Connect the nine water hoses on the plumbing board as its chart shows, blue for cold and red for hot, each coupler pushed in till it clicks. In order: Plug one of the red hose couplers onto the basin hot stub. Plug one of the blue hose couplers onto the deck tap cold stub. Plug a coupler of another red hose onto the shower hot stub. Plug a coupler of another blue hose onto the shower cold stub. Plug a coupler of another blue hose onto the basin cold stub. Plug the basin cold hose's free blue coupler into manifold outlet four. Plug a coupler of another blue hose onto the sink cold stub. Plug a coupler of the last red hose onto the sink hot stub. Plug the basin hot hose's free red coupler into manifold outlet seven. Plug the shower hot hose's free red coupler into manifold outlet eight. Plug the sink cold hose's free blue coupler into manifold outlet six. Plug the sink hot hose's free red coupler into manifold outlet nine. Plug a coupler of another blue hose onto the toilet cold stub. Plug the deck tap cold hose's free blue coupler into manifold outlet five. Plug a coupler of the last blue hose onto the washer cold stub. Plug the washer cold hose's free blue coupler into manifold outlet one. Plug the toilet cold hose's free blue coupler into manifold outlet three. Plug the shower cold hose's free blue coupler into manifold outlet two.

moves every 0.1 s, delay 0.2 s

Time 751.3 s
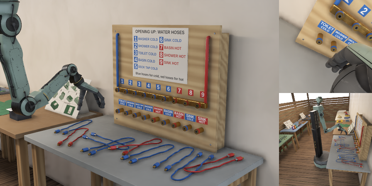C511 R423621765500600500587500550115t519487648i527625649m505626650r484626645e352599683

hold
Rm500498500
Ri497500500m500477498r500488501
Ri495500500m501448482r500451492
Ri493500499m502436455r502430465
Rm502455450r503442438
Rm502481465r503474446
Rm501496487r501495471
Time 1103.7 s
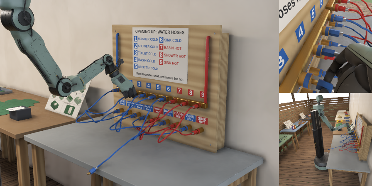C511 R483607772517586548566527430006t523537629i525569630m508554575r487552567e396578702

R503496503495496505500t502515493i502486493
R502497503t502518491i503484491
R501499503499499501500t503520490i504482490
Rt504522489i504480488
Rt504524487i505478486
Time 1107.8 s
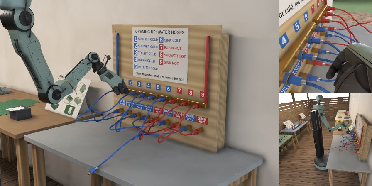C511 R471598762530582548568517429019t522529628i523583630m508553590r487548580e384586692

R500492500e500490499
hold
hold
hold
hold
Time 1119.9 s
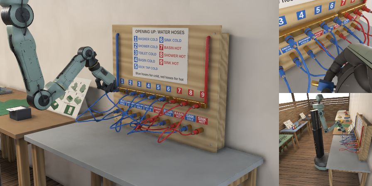C511 R451594748492588548592525470003t520540628i524570631m508554576r487552567e377587678

R515520550503523499500
R517518545503520499500
R518515540503517499500
R519510533502512500500
R519506526501507500500
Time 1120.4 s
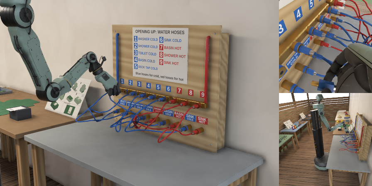C511 R460605775514585551572527436003t519540628i524570631m508554576r487552568e384580697

R512502515
R504500505
hold
hold
hold
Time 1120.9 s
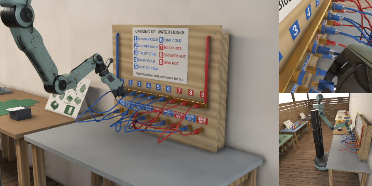C511 R466607784519584551566528430003t519540628i524570631m508554576r487552568e388576704

hold
hold
hold
hold
hold
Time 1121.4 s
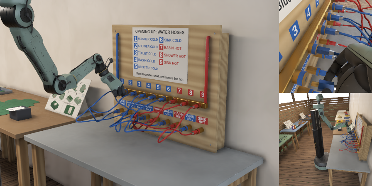C511 R466607784519584551566528430003t519540628i524570631m508554576r487552567e388576704

hold
hold
hold
hold
hold
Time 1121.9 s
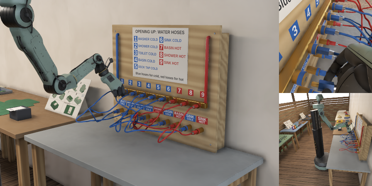C511 R466607784519584551566528430003t519540628i524570631m508554576r487552567e388576704

hold
hold
hold
hold
hold
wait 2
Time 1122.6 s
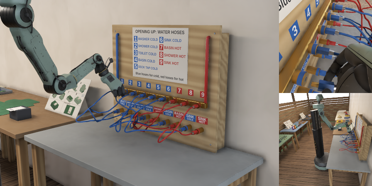C511 R466607784519584551566528430003t518540628i524570631m508554576r487552567e388576704

hold
hold
hold
hold
hold
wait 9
